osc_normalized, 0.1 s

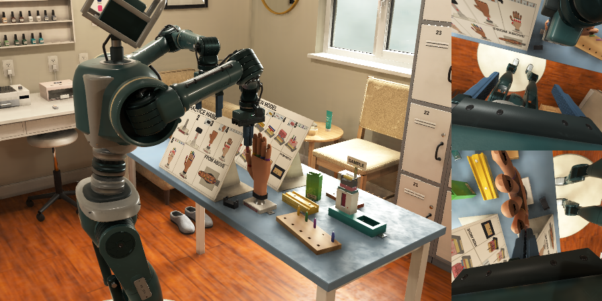R 481 54 224, 0 1 -100, -98 -19 0, 2. L 336 65 356, 0 0 -100, 21 -98 0, 110. Base. Camera -262 -1443 806, 38 86 -35, 92 -40 1

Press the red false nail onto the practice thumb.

[0.001, -0.006, 0.006, 0.000, 0.000, 0.000, 1.00, 0.000, 0.000, 0.000, 0.000, 0.000, 0.000, -0.99, 0.000, 0.000, 0.000]
